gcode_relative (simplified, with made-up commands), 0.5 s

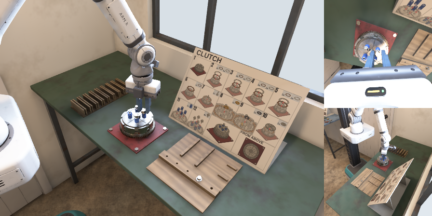R 543 -31 109, -1 0 -100, 56 -83 -1, 20. Camera 188 -643 672, 45 64 -62, 82 -57 1

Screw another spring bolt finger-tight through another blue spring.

G91 G1 X0.2 Y-0.3 Z0.3 A0.2 B-0.2 C59.7 S19.7
